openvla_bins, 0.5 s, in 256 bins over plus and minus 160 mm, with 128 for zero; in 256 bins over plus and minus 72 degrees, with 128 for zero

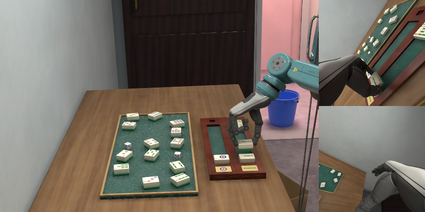R 152 -533 1522, 5 94 35, -93 -8 35, 96, tips 15 -12 123, 21 106 124, 4 106 125. L 231 96 1341, 4 99 15, 100 -4 -3, 22, tips 15 -20 124, 15 -70 125, 7 -45 63. Base. Camera 1424, -5 -94 -35

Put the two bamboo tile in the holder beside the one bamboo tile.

128 128 128 128 128 128 255 128 128 128 128 128 128 128 128 128 130 143 134 127 128 127 18 128 128 128 128 128 128 128 128 128 128 128 128
